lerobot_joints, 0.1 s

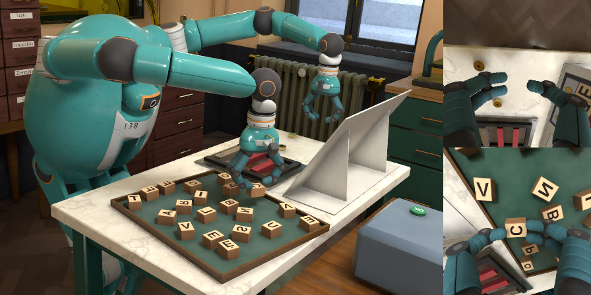R joints 116 50 -92 67 -75 81 -14, 626 -175 54, 1 0 -100, -60 -80 -1, 28, tips 0 -24 130, 12 20 131, -12 21 130. L joints 116 74 -95 78 -73 82 20, 581 340 80, 0 0 -100, 99 -13 -1, 28, tips 0 23 130, 12 -22 131, -12 -22 131. Torso joints 415. Base. Camera 1077 -1113 523, -47 81 -34, 85 52 6
{"right_j1.pos": 115.9, "right_j2.pos": 50.1, "right_j3.pos": -92.2, "right_j4.pos": 66.6, "right_j5.pos": -74.8, "right_j6.pos": 81.0, "right_j7.pos": -13.5, "right_grip.pos": 22, "right_thumb_x.pos": 0.0, "right_thumb_y.pos": -24.2, "right_thumb_z.pos": 129.6, "right_index_x.pos": 11.5, "right_index_y.pos": 20.4, "right_index_z.pos": 130.7, "right_middle_x.pos": -11.5, "right_middle_y.pos": 20.5, "right_middle_z.pos": 130.5, "left_j1.pos": 116.2, "left_j2.pos": 73.5, "left_j3.pos": -95.2, "left_j4.pos": 78.2, "left_j5.pos": -73.1, "left_j6.pos": 82.1, "left_j7.pos": 19.6, "left_grip.pos": 23, "left_thumb_x.pos": 0.0, "left_thumb_y.pos": 23.3, "left_thumb_z.pos": 129.9, "left_index_x.pos": 11.5, "left_index_y.pos": -22.2, "left_index_z.pos": 130.9, "left_middle_x.pos": -11.5, "left_middle_y.pos": -22.2, "left_middle_z.pos": 130.9, "t1.pos": 414.6, "forward.pos": 0.0, "left.pos": 0.0, "turn_left.pos": 0.0}

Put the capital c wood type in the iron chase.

{"right_j1.pos": 117.2, "right_j2.pos": 50.6, "right_j3.pos": -91.0, "right_j4.pos": 70.0, "right_j5.pos": -74.7, "right_j6.pos": 82.7, "right_j7.pos": -19.8, "right_grip.pos": 10, "right_thumb_x.pos": 0.0, "right_thumb_y.pos": -17.7, "right_thumb_z.pos": 126.6, "right_index_x.pos": 11.5, "right_index_y.pos": 14.4, "right_index_z.pos": 128.6, "right_middle_x.pos": -11.5, "right_middle_y.pos": 15.1, "right_middle_z.pos": 128.4, "left_j1.pos": 116.2, "left_j2.pos": 73.6, "left_j3.pos": -95.2, "left_j4.pos": 78.2, "left_j5.pos": -73.1, "left_j6.pos": 82.1, "left_j7.pos": 19.6, "left_grip.pos": 22, "left_thumb_x.pos": 0.0, "left_thumb_y.pos": 23.9, "left_thumb_z.pos": 129.9, "left_index_x.pos": 11.5, "left_index_y.pos": -22.3, "left_index_z.pos": 130.9, "left_middle_x.pos": -11.5, "left_middle_y.pos": -22.3, "left_middle_z.pos": 130.8, "t1.pos": 414.6, "forward.pos": -0.2, "left.pos": 0.2, "turn_left.pos": 0.0}
